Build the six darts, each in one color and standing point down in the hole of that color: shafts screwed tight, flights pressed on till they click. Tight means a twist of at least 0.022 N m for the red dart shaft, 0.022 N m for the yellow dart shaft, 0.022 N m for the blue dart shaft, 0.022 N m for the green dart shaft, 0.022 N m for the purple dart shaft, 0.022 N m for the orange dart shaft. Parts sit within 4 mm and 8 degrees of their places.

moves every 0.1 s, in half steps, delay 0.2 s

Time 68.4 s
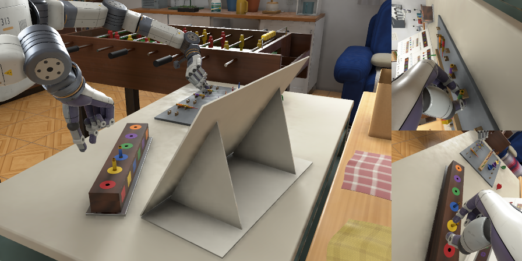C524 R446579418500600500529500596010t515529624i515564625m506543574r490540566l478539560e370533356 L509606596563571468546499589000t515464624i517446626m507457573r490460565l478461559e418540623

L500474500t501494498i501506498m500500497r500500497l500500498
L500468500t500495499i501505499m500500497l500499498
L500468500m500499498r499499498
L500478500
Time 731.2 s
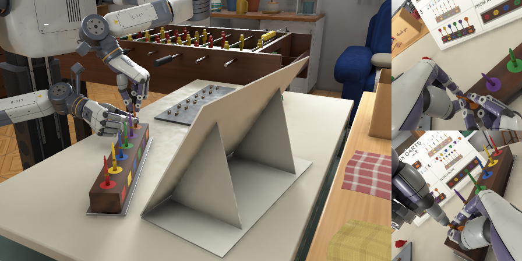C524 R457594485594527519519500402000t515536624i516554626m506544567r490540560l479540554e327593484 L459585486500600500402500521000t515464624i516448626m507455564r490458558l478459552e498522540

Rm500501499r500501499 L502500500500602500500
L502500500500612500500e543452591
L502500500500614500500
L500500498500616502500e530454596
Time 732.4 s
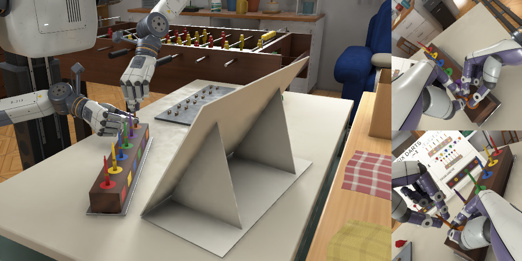C524 R457594485594527519519500402000t515536624i516554626m506545564r490542558l478541553e327593485 L458585485501600500537499593000t516464624i516448626m507455564r490458558l478459552e506491564

L502502498500532500500
L500502498500534500500
L500502500500548500500e532604534
L500500500500568500500
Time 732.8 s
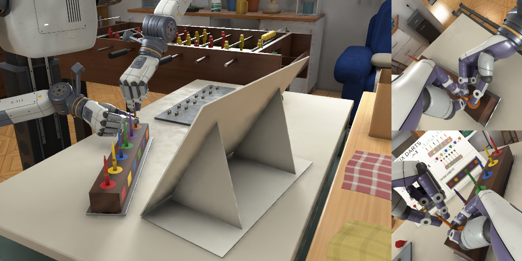C524 R457594485594527518519500402000t515536624i516554626m506545564r490542558l478541553e327593485 L459585484501600500556499583000t516463624i516448626m507455564r490458558l478459552e505490562

L500500502500584502500
L498500500500598500500e493564455
L498500498500608500500t498493498
L498500498502614500500e470526414
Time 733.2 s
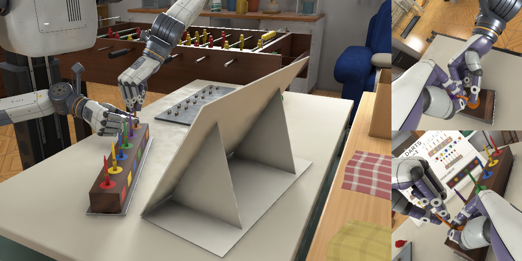C524 R457594485594527519519500402000t515536624i516554626m506545564r490542558l478541553e327592485 L459585485500600500586500550000t516463624i516447626m507455564r490458558l478459552e509510565

L498502500502616500500
L498500500502618498500e453502401
L498500502502616498500
L500500502502618498500e448492417
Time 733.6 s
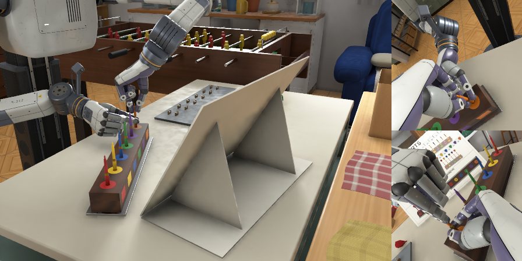C524 R457594485594527518519500402000t515536624i516554626m506545564r490542558l478541553e327593485 L458585485500600499597500474000t515463624i516447626m507455564r490458558l478459552e504517549

L502500502502618498500e450488429
L502500500502616498500e454478438
L502500502502610498500t501494498
L502500500501570496500
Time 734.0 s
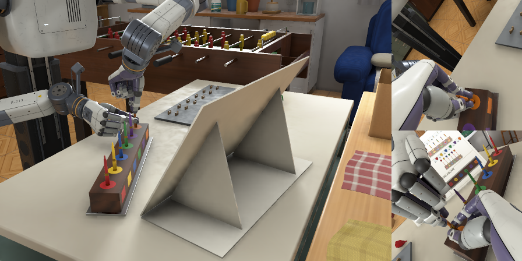C524 R457594485594527518519500402000t515536624i516554626m506545564r490542558l478541553e327593485 L458585485499600500547500412000t514463624i516447626m507455564r490458558l478459552e494516533

L502500500499528496500
hold
hold
Lt501495499i501506498
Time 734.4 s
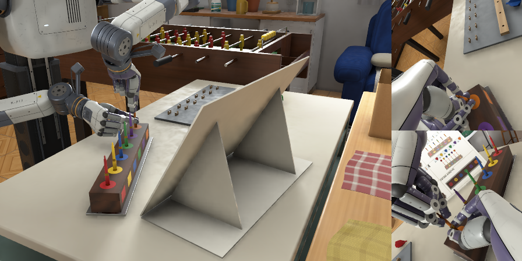C524 R457594485594527519519500402000t515536624i516554626m506545564r490542558l478541553e327593484 L458585485500600500497500400000t514463624i516447626m507455564r490458558l478459552e489513527

Lt500498499i500502499
Lt500501500i500499500
Lt500503500i500497500
Lt500505500i499495500
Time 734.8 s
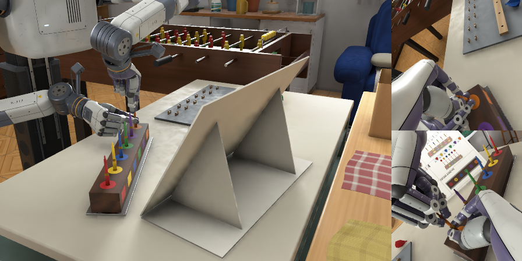C524 R457594485594527519519500402000t515536624i516554626m506545564r490542558l478541553e327593484 L458585485500600500496500400000t514463624i516446626m507455564r490458558l478459552e489513527

hold
Lt500501500
Li500497500m500502503r500501503l500502502
L500500500500492500500t501499500m500501503r500501504l501502503
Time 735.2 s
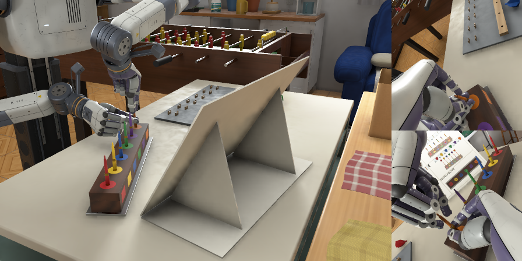C524 R457594485594527519519500402000t515536624i516554626m506545564r490542558l478541553e327593484 L458585485501600500497500400004t514467624i516442626m507455564r490458558l478459552e489513527

L500500500500454500500m500503505l501502506e513506516
L500500500500412500500m500500507
L502500500500390500500r500500502e539514549
L500502500498384502500r500500502l500500502
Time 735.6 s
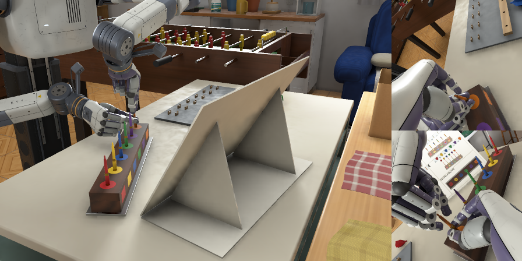C524 R457594485594527519519500402000t515536624i516554626m506545564r490542558l478541553e327593484 L458585485501600500509500400004t515467624i516440626m507457567r490459561l479461555e490514528

L500500498498382500500m499499502e550508575
L500502500498382500500r500500502
L502498500498384500500r500500502e547498590
L502498500498384502500e542490593
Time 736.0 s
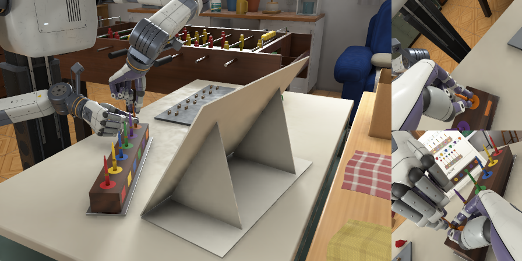C524 R457594485594527519519500402000t515536624i516554626m506545564r490542558l478541553e327592485 L458585485501600500578499438004t515467624i516439626m507457573r490459563l479461559e499517540

L502500500498382502500e537474592
L500500502498386500500
L500498502498402500500r500501501e515450560
L500498500496418501500e503428532
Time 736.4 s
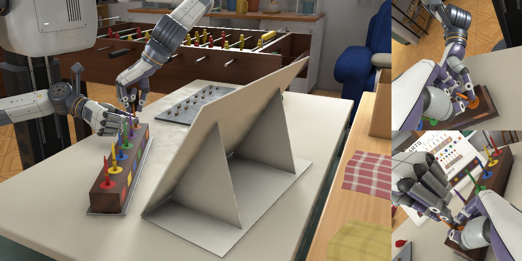C524 R457594485594527519519500402000t515536624i516554626m506545564r490542558l478541553e327592485 L458585485501600501599499516004t515467624i516439626m506456574r490459565l478461559e507514558

L500500500498428500500
L500498500498442500500
L498500500498456500500
L500500500498466500500
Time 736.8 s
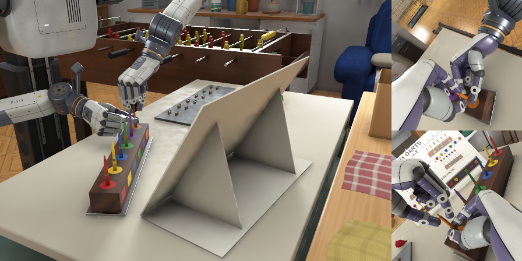C524 R457594485594527519519500402000t515536624i516554626m506545564r490542558l478541553e327593484 L459585485501600501571499571004t515467624i516439626m506456574r490460566l479461559e508500566

L500500502500470500500e476444474
L498500502502470502500
L498500500500470502500
L502500500500468500500
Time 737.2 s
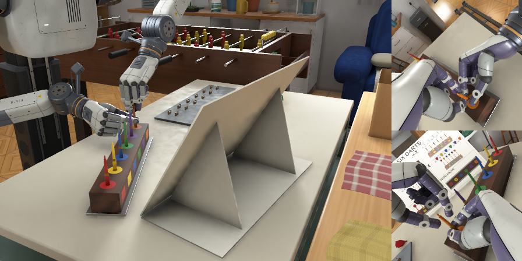C524 R457594485594527519519500402000t515536624i516554626m506545564r490542558l478541553e327593485 L458585485501600500549500587004t515467624i516439626m506456574r490460566l479461559e504486561

L502500500500462498500
L500500500500438498500
L500500500500414500500e513580501
L502500500498396500500
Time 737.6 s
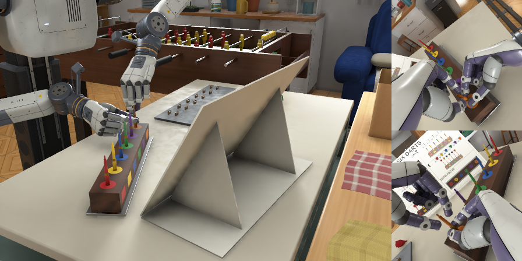C524 R457594485594527519519500402000t515536624i516554626m506545564r490542558l478541553e327592485 L458585485500600501528499596004t515467624i516439626m506456574r490460566l479461559e508496566

L500500500498388498500e486554431
L498500500500384498500
L498500498500382498500e462544396
L498502500502384500500
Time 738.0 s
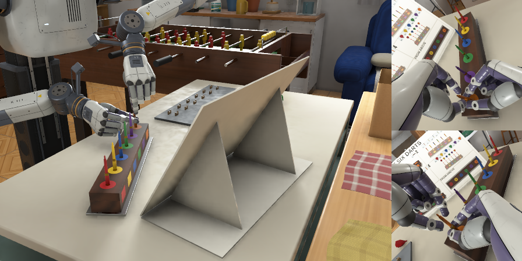C524 R457594485594527519519500402000t515536624i516554626m506545564r490542558l478541553e327593485 L459585485500600500460500592004t515467624i516439626m506456574r490460566l479461559e508511562

L498502502502382500500e450538406
L496502503504382499500e444500405
L496500501504386497500e443456410
L498498498502422498500e462456445
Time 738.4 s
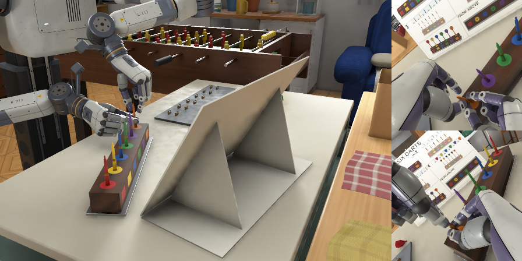C524 R457594485594527519519500402000t515536624i516554626m506545564r490542558l478541553e327592485 L459585485499600499409500542004t515467624i516439626m506456574r490460566l479461559e500520543

L498498500502464500500
hold
hold
R500500498
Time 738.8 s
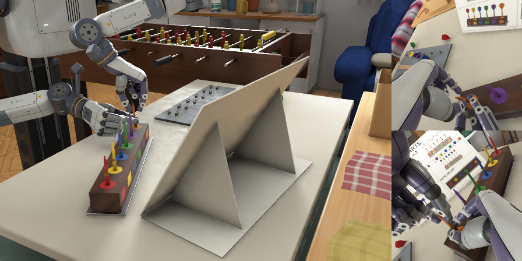C524 R457594485594527519519501402000t515536624i516554626m506545564r490542558l478541553e327593485 L458585485501600499403500477004t515467624i516439626m506456574r490460566l479461559e493514531

hold
R502500500
hold
hold
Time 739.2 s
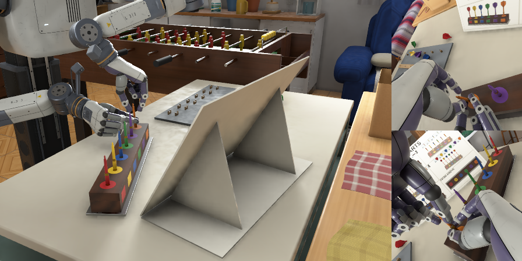C524 R457594485594527519519500402000t515536624i516554626m506545564r490542558l478541553e327593484 L458585486500600500403500477004t515467624i516439626m506456574r490460566l479461559e492514531

hold
L500500500t500496501i500506500
hold
Lt500496500i501507499
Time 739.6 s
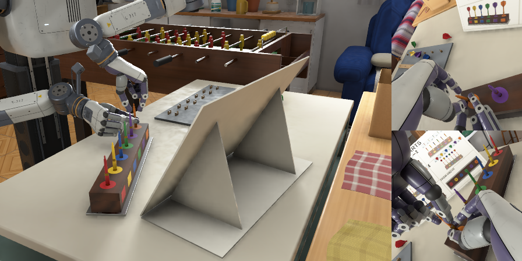C524 R457594485594527519519500402000t515536624i516554626m506545564r490542558l478541553e327593485 L458585486500600500403500477004t515467624i516439626m506456574r490460566l479461559e492514531

Lt500494499i501507499
Lt500497499i501505499
Lt501494498i501505498r500500499
L500500500500506500500t501490497i501509496m501500497r500500497l501499498
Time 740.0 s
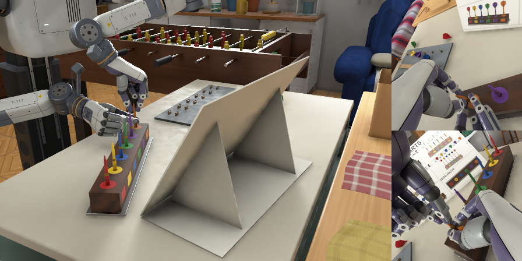C524 R457594485594527519519500402000t515536624i516554626m506545564r490542558l478541553e327593485 L458585486500600500403500477000t515463625i516445626m506456574r490460566l479461559e492514531

L500500500500544500500t501488496i501510496e511476514
L502500500500588500500m500500497r500500497l501499497
R500500500 L502498502500612500500t501490497m500500497r500500497e538446557
L502500502500616500500i502510496m500500497l500500498
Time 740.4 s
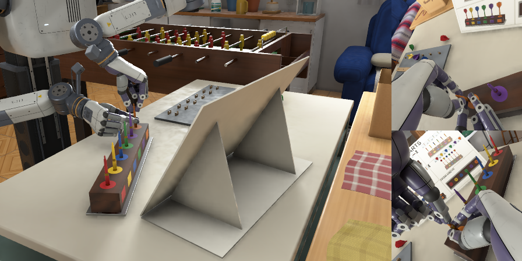C524 R457594485594527519519501402000t515536624i516554626m506545564r490542558l478541553e327593485 L458585485500600500401500488000t515462624i516446625m506456572r490460564l479460558e493513532

L500500500500618500500m500500497r500500497l500500498e541450581
L500500500500618500500
L500498500500616502500m500500497r500499497l500499498e537460599
L500500500500616502500e524456587
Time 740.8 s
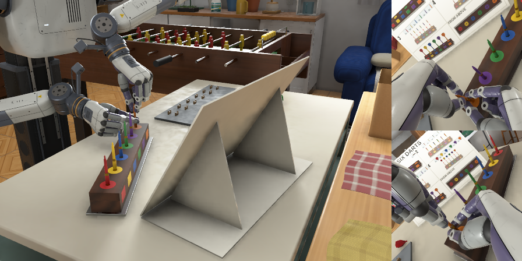C524 R457594485594527519519500402000t515536624i516554626m506545564r490542558l478541553e327593484 L459585485501600500423500564000t515462624i517446625m506456568r490460561l479460555e501502545

L500500500498612502500m500500497r500499497l500499498
Ri501493498r500501499l500500499 L500500498498606502500e484422520
L502498498498580502500m500499497r500499498l500499498
L502498498500544502500e476448483
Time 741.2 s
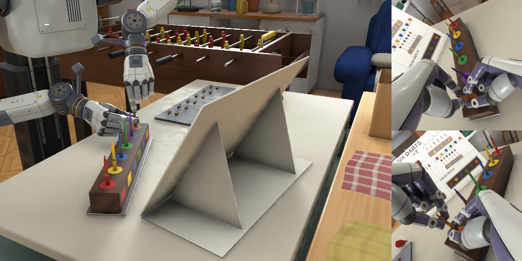C524 R457594485594527519519500402000t515536624i516553626m506545564r490542558l478541553e327593484 L458585486501600501494499600000t515462624i517446625m506456566r490459558l478459553e506493561

L500500498500522502500
L502500500500516500500r500498499
L502500500500516500500
L500498498500516500500
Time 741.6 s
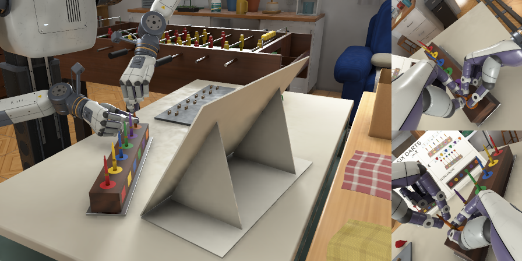C524 R457594485594527519519500402000t515536625i516553626m506545564r490542557l478541552e327593485 L458585485500600500533500594000t515461624i517446625m506455563r490459556l478458551e501482558

L500498498500516500500
L500498498498516500500
L500500500500516500500
Rt500509497 L500498500500516500500e482484483
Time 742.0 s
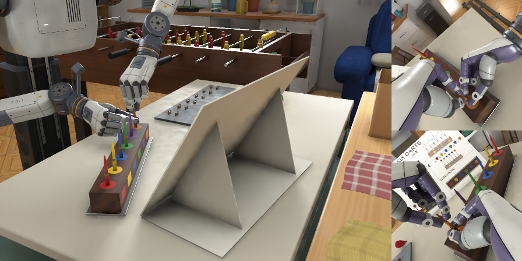C524 R457594485594527519519500402000t515536625i516553626m506545564r490542557l478541552e327593485 L458585485501600500544500590000t515461624i517446625m506455563r490457556l478458551e496476554

L498498498500516502500e497498495
L500500502502518502500e507508503
L503500504502518500500
L502500502500522498500
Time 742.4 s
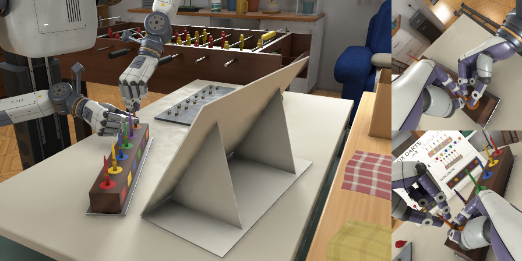C524 R457594485594527519519500402000t515536624i516553626m506545564r490542557l478541552e327593485 L458585485500600499554501584000t515461624i517446625m506455563r490457556l478458551e494473551

L500500498500552500500
L496500499500590500500e513540483
L498500498500612500500e525570483
L500500500502616500500e528594480
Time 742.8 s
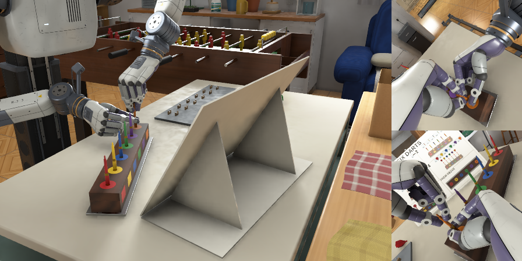C524 R457594485594527519519500402000t515536624i516553626m506545564r490542557l478541552e327593485 L458585485500600500571500570000t515461624i517446625m506455563r490457556l478458551e494475550

L500500502502616500500e515596464
L500500502502616500500e503598456
L500500502502616500500e484578442
L500500502502616500500
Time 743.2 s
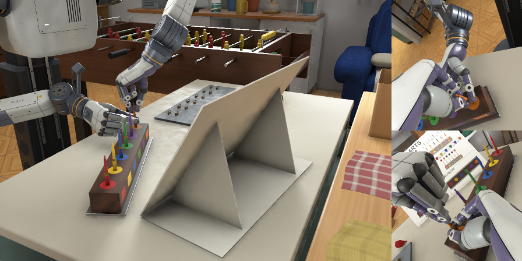C524 R457594485594528518519500402000t515536624i516553626m506545564r490542557l478541552e327593485 L458585485500600499600500497000t515461624i517446625m506455563r490457556l478458551e499492546

L498498500502616498500
L496498501502616498500
L498500502502616500500t503491497e454502446
L501500504502610500500e475528466
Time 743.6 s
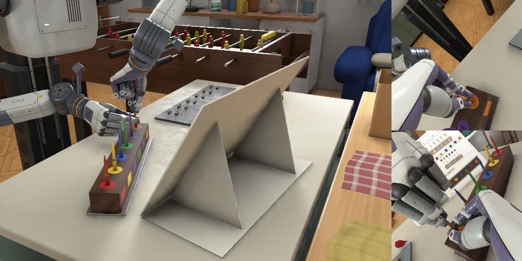C524 R458594485594527518519500402000t515536624i516553626m506545564r490542557l478541552e328593485 L458585485500600499566499424000t515461624i517446625m506455563r490457556l478458551e493502533

L500500502502574498500e491530486
hold
hold
L500498500500500500500
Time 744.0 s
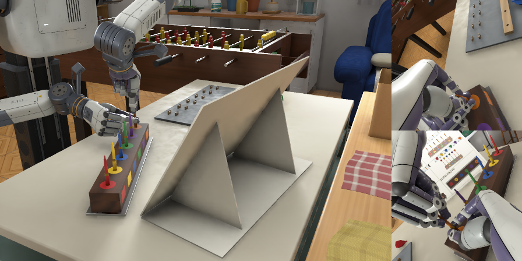C524 R458594485594527519519500402000t515536624i516553626m506545564r490542557l478541552e328593485 L458585486500600500499500400000t516462624i517446625m506455563r490457556l478458551e488506526

hold
hold
L500500500t501492497i501508497
Lt500497499i500503499
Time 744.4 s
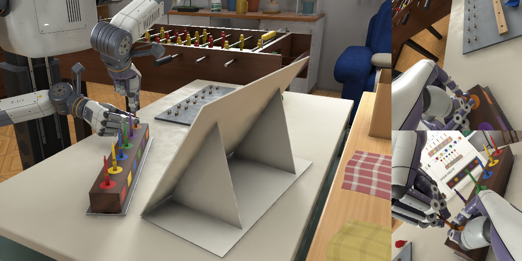C524 R458594485594527519519500402000t515536624i516553626m506545564r490542557l478541552e328593485 L458585486500600500496500400000t516462624i517446625m506455563r490457556l478458551e487506525

Lt500501500i500499500
Lt500503500i500497500
Lt501504500i500495500
hold
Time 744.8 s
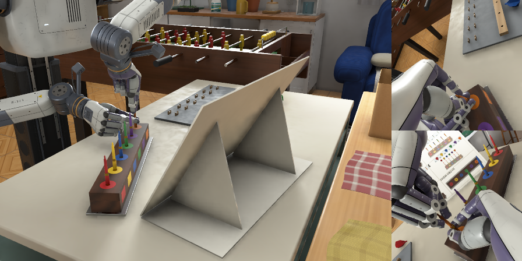C524 R457594485594527519519500402000t515536624i516553626m506545564r490542557l478541552e328593485 L458585486500600500496500400000t515463625i516445625m506455563r490457556l478458551e487506525

Rt500507498i501494498 Lt500502500
Rt500505499i501495499m500500501r500500501l501500501 Lm500501505r500502504l501502502
Rm500499502r500499502l501500502 Li499499500m500501504l500501503
Rm500499503 Lm500501508r500502507l501502506e490480492
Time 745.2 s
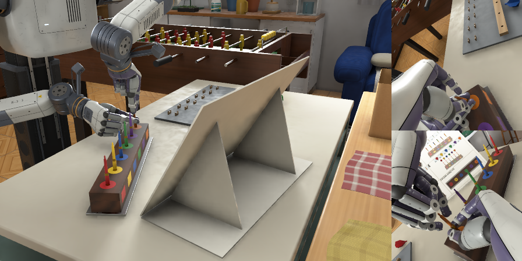C524 R457594485594527519519500402000t515536624i516554626m506545564r490542557l478541552e327593485 L458585486500600500496500400004t516467624i516441625m506455563r490457556l478458551e487506525

Rr500499502 Lm500500505r500500504l500501504e479454486
Lr500500503e470442482
Lm500500502r500500502l500500502e463440481
Lm500500502e459442482
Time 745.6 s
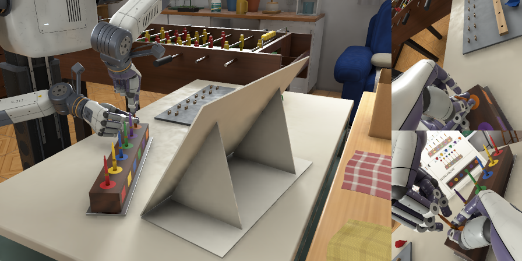C524 R457594485594527519519500402000t515536625i517554626m506544567r490541560l479541554e327593485 L458585486500600500496500400004t516467624i516440625m507456570r490459562l478461556e485502524

L500498500500472500500m500500502r500500502e494482499
L500500500500426500500m500500502r500500502l500500502e545534531
L504502499500394502500
L504502499500384502500m500500501r500501501
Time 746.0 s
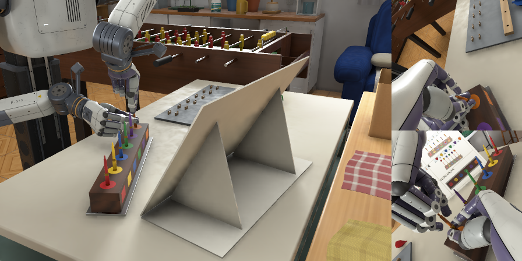C524 R457594485594527519519500402000t515536625i516554626m506544567r490541560l479541554e327593485 L457585485501600500510500400004t516467624i516440625m507456573r490459564l478460558e480492521

L500498500500382500500l501500500
L498498500498384500500
Rt500506498i501494498l500499501 L502500500498384500500
L502500500498382500500e544474583
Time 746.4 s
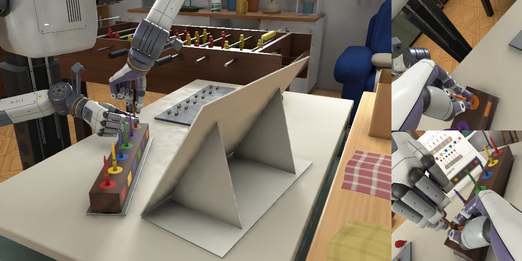C524 R457594485594527519519500402000t515536625i517554626m506544567r490541560l479541554e327593485 L458585485501600500579500439004t516467624i516440625m507456574r490460566l479461559e492498532

L500500500498384500500
L500498500498384500500
L500498500498384500500
L500498500498386500500
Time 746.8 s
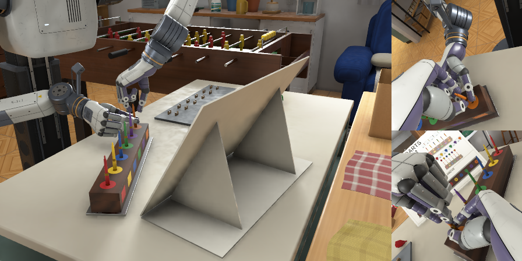C524 R457594485594527519519500402000t515536624i517554626m506544567r490541560l479540555e327593484 L458585485501600500598499518004t516467624i516440625m507456574r490460566l479461559e501493548

L500498502498408500500
L500498502498446500500
Rt500505498i500495498 L500500500498474500500
L500502500500484500500
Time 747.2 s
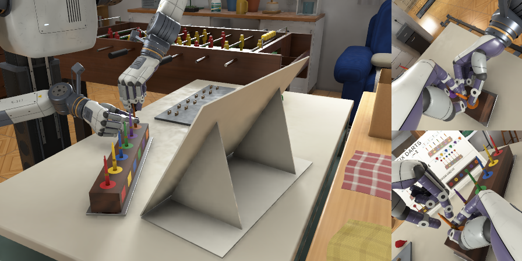C524 R457594485594527519519500402000t515537624i517554626m506544567r490541560l479540555e327593485 L458585485500600500563500578004t516467624i516440625m507456574r490460566l479461559e498479554

Rt501506498i501494498 L500500500500484498500
L500500500500484498500
Rl500500499 L498500500500484500500
L498498500498484502500
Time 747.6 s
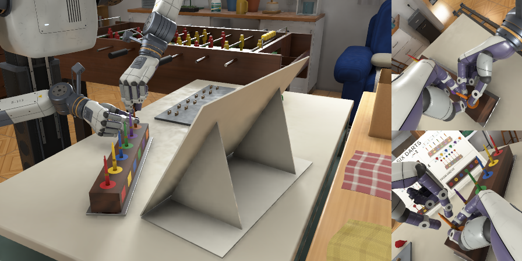C524 R457594485594527519519500402000t515537624i516554626m506544567r490541560l479540555e327593485 L459585485501600500552500585004t516467624i516440625m507456574r490460566l479461559e495475552

Ri501493498m500500499r499501499l500501499 L500498498498484500500e498496500
Ri500495498 L500500500500484498500e503500504
L502502502502484498500
L501502504502484500500
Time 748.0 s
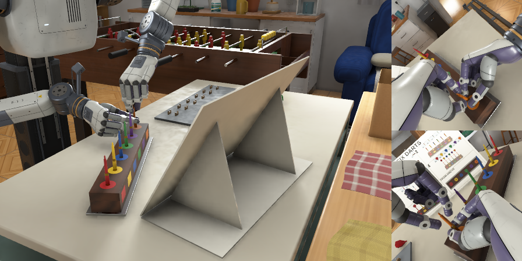C524 R457594485594527518519500402000t515537624i517554626m506544567r490542560l478540554e327593485 L458585485500600499542501591004t516467624i516440625m507456574r490460566l479461559e493473551

L500500502500484500500e503502504
L500500500500484500500
L500500500500462500500
Rt500505499 L498500498500424500500e507518493
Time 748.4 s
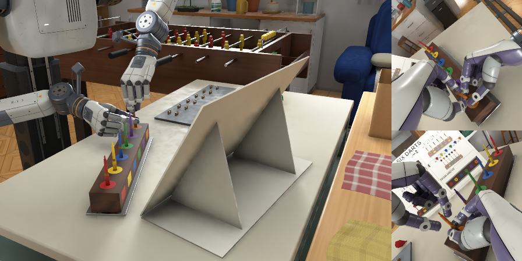C524 R457594485594527519519500402000t515537624i516554626m506544567r490542559l478541554e327593485 L459585485501600500531500595004t516467624i516440625m507456574r490460566l479461559e494473552

L498500498500396500500
Ri501494498 L498500502500386500500e516560468
L498500500500384500500e525598464
Rt500506498 L500502502500384500500e522622459
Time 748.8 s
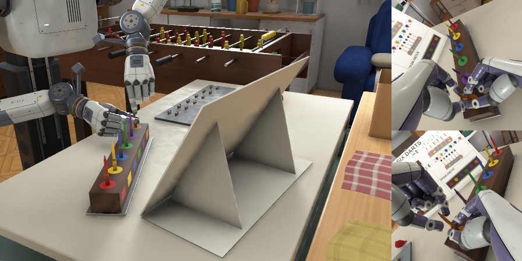C524 R457594485594528518519500402000t515537624i516554626m506544567r490542559l478541554e327593485 L459585485500600500476500597004t516467624i516440625m507456574r490460566l479461559e495476550

Ri501493498 L501502504500382500500
Ri501494498 L498500500500384498500
L496500499502382498500e460552427
L496500499502382498500
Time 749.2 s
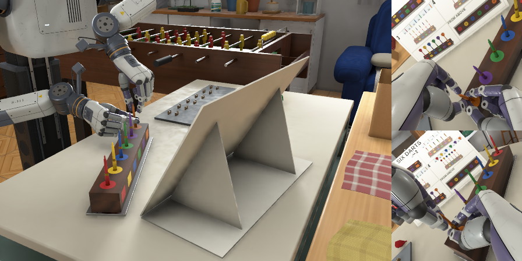C524 R457594485594528518519500402000t515537624i516554626m506544567r490542559l478541554e327593485 L459585486499600499412500548004t516467624i516440625m507456574r490460566l479461559e498496542

L498500498500408498500
Rt500507498i501493498 L498500498500452500500
Ri501492498m500501499r500500499l501500499
hold
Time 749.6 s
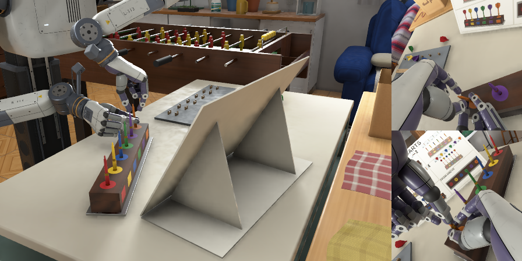C524 R457594485594527519519501402000t515537624i516554626m506544566r490542559l478541554e328593485 L458585486501600500402500479004t516467624i516440625m507456574r490460566l479461559e491507530

Rt501505498i501494498 L500502498
Rt501504499i501495498m500500501l500500501
R500500500r500500501 L501500496
R500500502t500505499m500499502 L501500496
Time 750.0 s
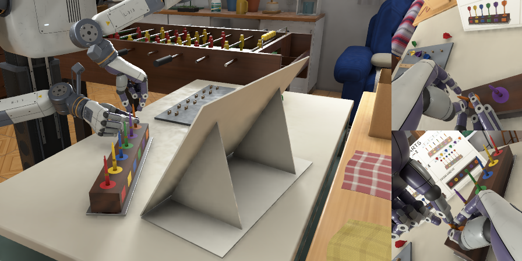C524 R457594485594527519519500402000t515536624i516553626m506545566r490542558l479541553e327593485 L458585486500600500403500477004t516467624i516440625m507456574r490460566l479461559e491508529

Rt500506498
L500500498
Ri501494498
hold
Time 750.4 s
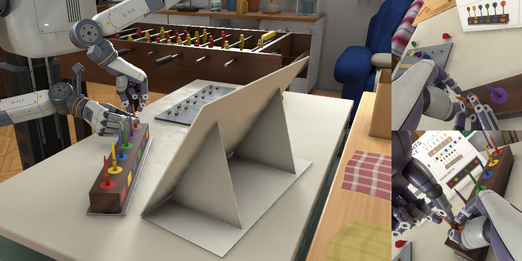C524 R457594485594527518519500402000t515537624i516554626m506544568r490542559l478541554e328593485 L458585485500600500403500477004t516467624i516440625m507456574r490460566l479461559e491508529

Lt499495500i500505500
hold
Lt500495500i501505500
Lt500500499i501505500
